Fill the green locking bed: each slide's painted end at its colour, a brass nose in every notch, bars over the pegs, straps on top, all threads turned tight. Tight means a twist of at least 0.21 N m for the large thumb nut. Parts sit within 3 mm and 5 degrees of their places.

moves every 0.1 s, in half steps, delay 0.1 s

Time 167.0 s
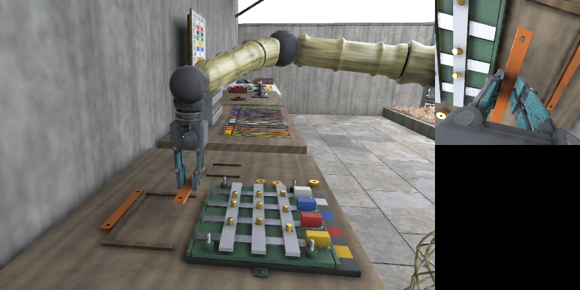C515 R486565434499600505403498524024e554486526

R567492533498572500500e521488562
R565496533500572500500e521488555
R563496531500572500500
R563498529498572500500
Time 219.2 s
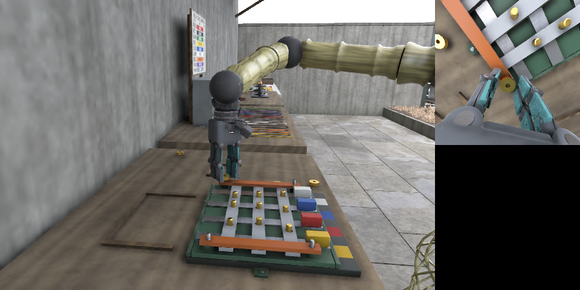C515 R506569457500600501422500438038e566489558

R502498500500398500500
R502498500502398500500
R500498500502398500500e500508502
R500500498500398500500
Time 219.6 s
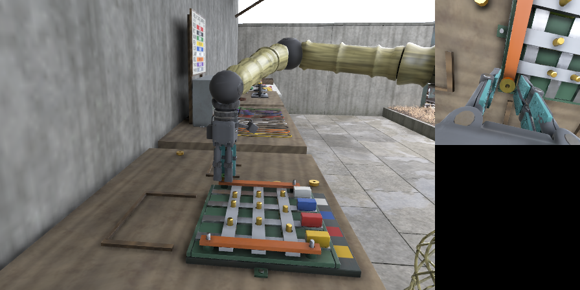C515 R506569457500600501487501401038e566489558

R500502500500398500500
R502500500500398500500
R502498498502418500500e500504500
R500498498502458500500
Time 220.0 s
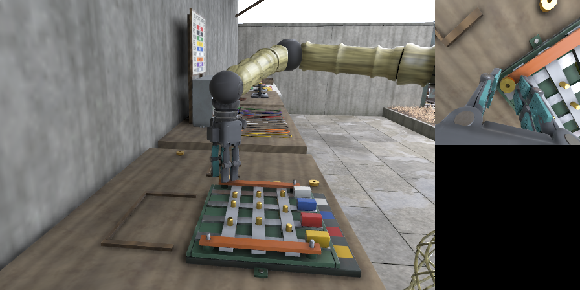C515 R506569457499600500566501425038e566491559

R500500498500488500500
hold
hold
R500500500500512500462
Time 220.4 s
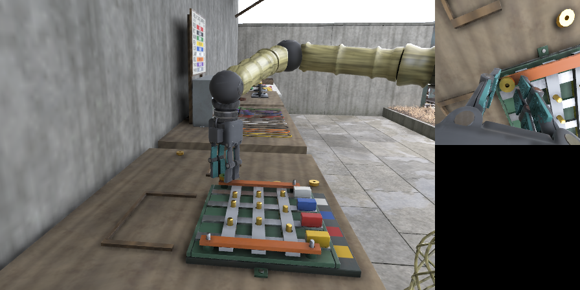C515 R506569457499600501574501433038e566491558

R500500500500528500500
R500498500500558500500
R502498500500586500500
R502498500500600500500e500498500
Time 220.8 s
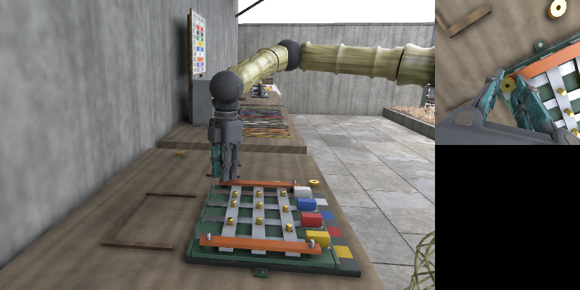C515 R506569457499600501557501418025e566490558

R502498500500602500500
R502498500500602500500
R502498500500602500500e500500500
R502498500500602500500
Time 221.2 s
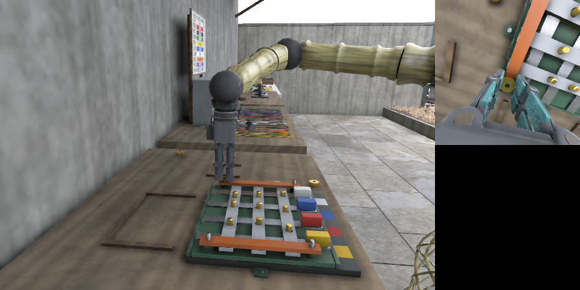C515 R506569457500600501484501401025e566489558

R502498500498602500500
R502498500498602500500
R502498500500602500500e500498500
R502498500500602500500
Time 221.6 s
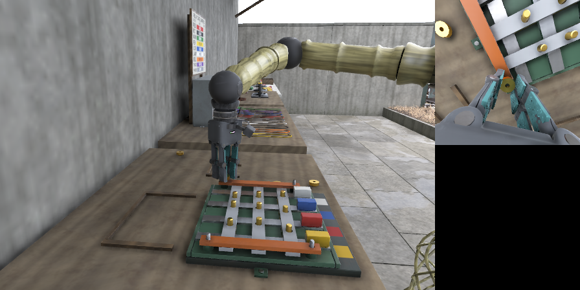C515 R506569457500600500420500440025e566488558

R502498500500602500500
R502498500500602500500e500494498
R502498500500602500500
R502498500500602500500
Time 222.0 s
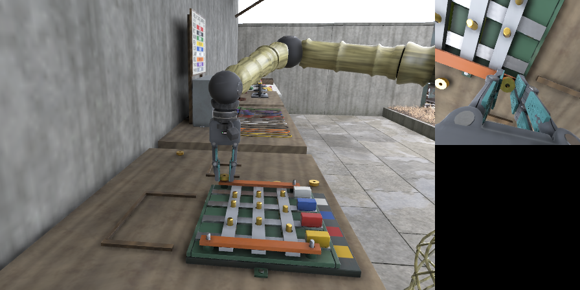C515 R506569457500600500403500522025e566487558

R502498500500602500500e500496500
R502498500500604500500
R502498500500604500500
R502498500500602500500e500496498
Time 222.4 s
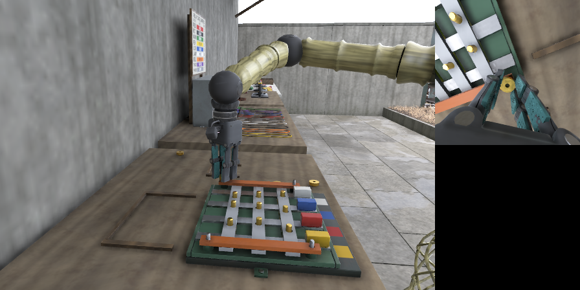C515 R506569457500600500446500584025e566486557

R502498500500602500500
R502498500500602500500
R502498500500602500500e500494498
R502498500500602500500
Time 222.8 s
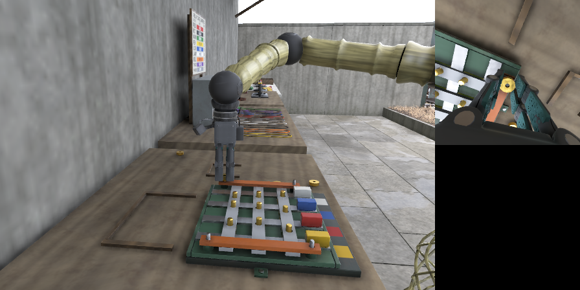C515 R506569457500600500511500599025e566484557

R502498500500602500500
R502498498500602500500e500492498
R502498498500602500500
R502498500500602500500
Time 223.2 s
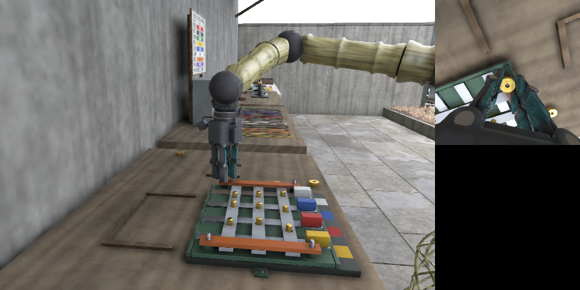C515 R506569457500600500577500564025e566483557

R502498500500602500500e500494498
R502498500500582502500
R502498500500542502500
R502498500500512500500
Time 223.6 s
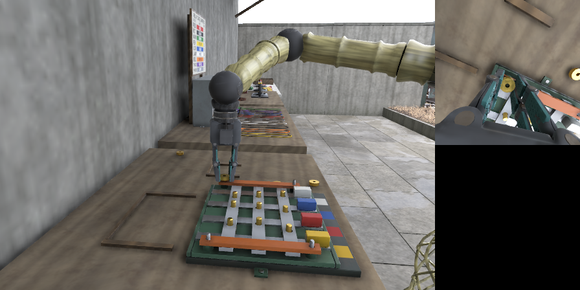C515 R506569457499600501600501495025e566481556

hold
hold
R502498498500488500513
R502498498500472500500
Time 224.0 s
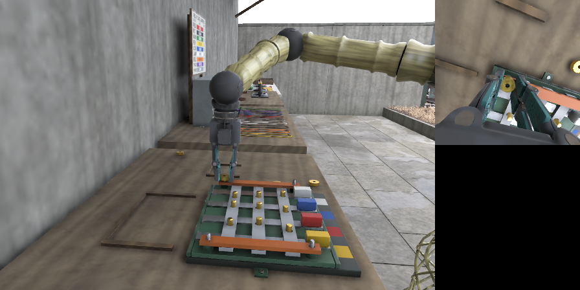C515 R506569457499600501600501492025e566481556

R502498500500442500500
R500500500500414500500
R500500500500400500500e500514504
R500500500502398500500
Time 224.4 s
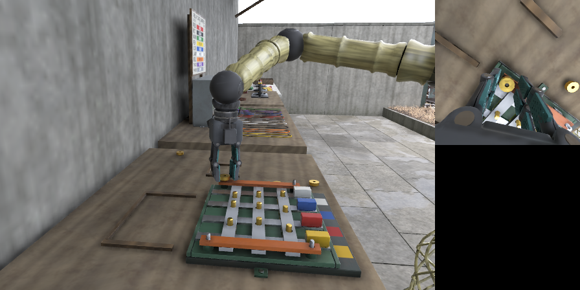C515 R506569457499600500594501533038e566482556

R500500500502398500500
R500498498500400500500
R502500498500400500500e500510504
R502500500500398500500
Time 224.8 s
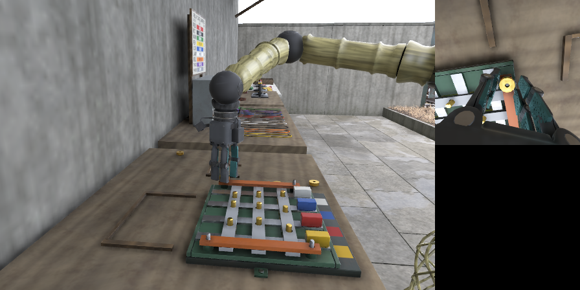C515 R506569457499600500545500589038e566483557

R500500500500398500500
R500500498500398500500e500514504
R500498498502400500500
R500500500502400500500
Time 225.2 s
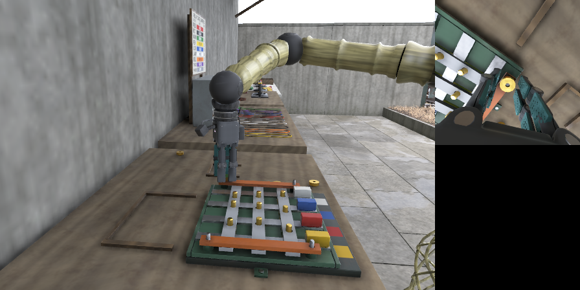C515 R506569457500600500470500595038e566486557

R500500500500398500500
R502500500500398500500e500508502
R502498500500400500500
R500500500500400500500
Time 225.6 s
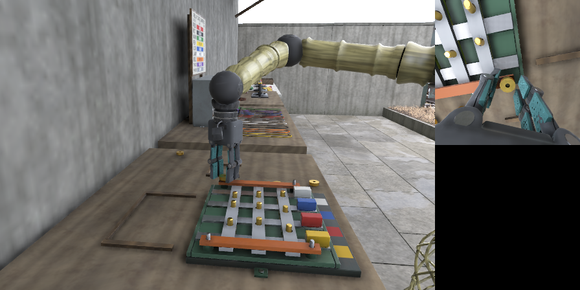C515 R506569457500600500412499548038e566487558

R500500498502398500500e498508498
R500500498502398500500
R500500500500398500500
R500498500500400500500e500508502
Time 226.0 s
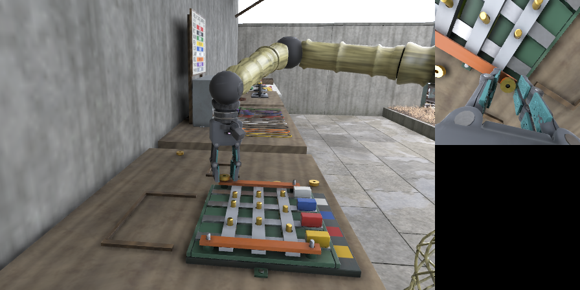C515 R506570457500600501406500465038e566488558

R502498500500400500500
R500500500502398500500
R500500500502398500500
R502498498500402500500e500510502
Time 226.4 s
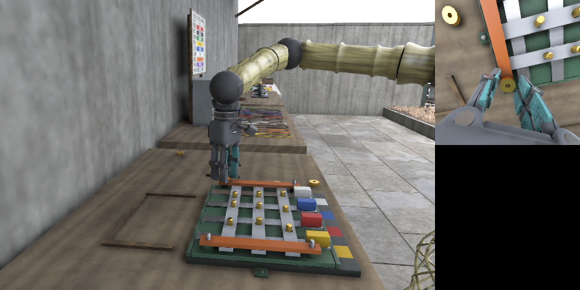C515 R506569457499600501448500414038e566489558

R502498498500434500500
R500500500500474500500
hold
hold
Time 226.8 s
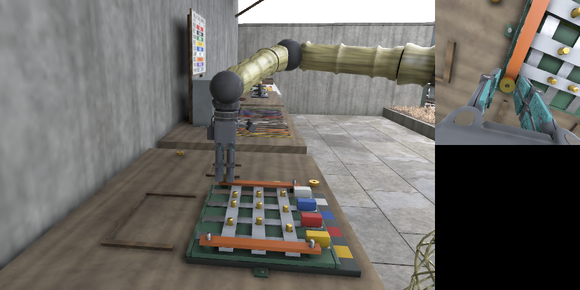C515 R506569457499600501495500400038e566490558

R502500500500512500462
R502500500500528500500
R500500500500558500500
R502500500500586500500
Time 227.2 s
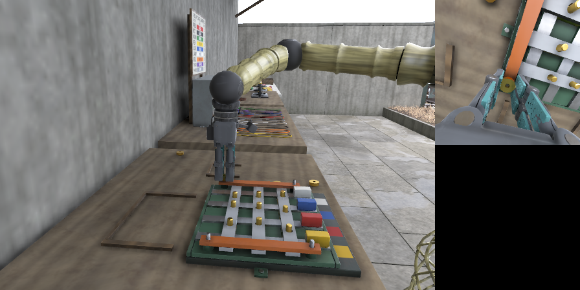C515 R506569457499600500485500401026e566490558

R502500500500600500500
R502500500500602498500e500502500
R502500500500602500500
R502500500500602500500
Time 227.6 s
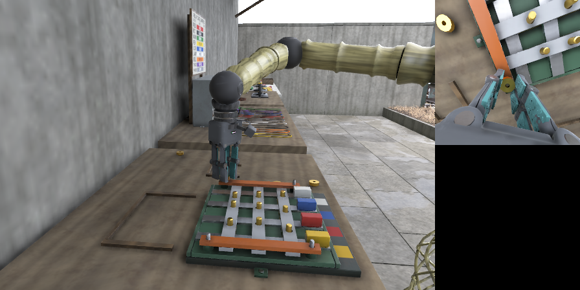C515 R506569457500600501425500434025e566489558

R502500500500604500500
R502500500500604500500e500498500
R502500500500602500500
R502500500498602500500
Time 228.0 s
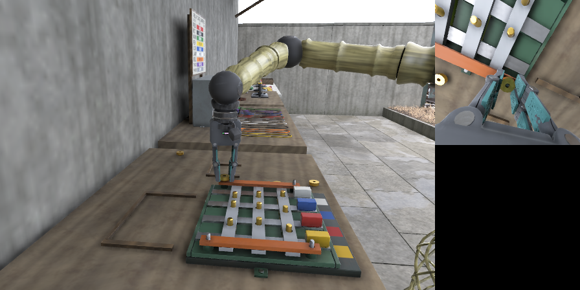C515 R506569457500600501400500506025e566488558

R502500500498602500500
R502500500500602500500e500500500
R502500500500604500500
R502500500500604500500
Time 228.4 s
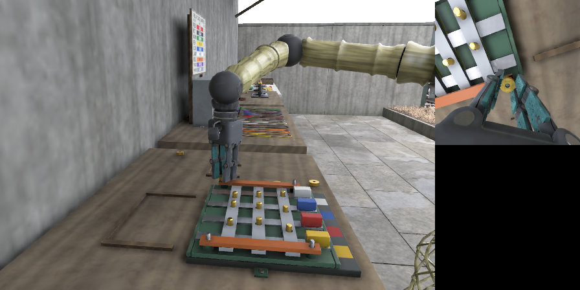C515 R506570457500600500432500574025e566487558

R502500500500602500500
R502500500500602500500
R502500500500602500500e500496498
R502500500500602500500
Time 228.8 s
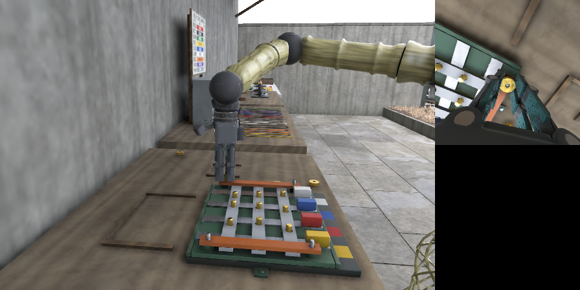C515 R506570457499600500504500600025e566484557

R502500500500590500500
R502500500500570500500
R502500500500552500500e500500500
R502500500500538500500
